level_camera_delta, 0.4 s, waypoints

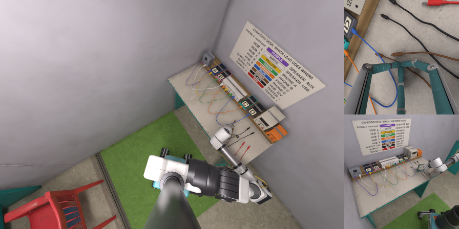R 472 1130 304, 49 81 33, -67 59 -45, 2, tips 0 -8 200, 7 1 199, -7 2 199. Base. Camera 1142, 0 93 36, 100 1 0

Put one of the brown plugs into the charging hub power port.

R462501480500500500503t500500500i501505501m499504501 B500500500
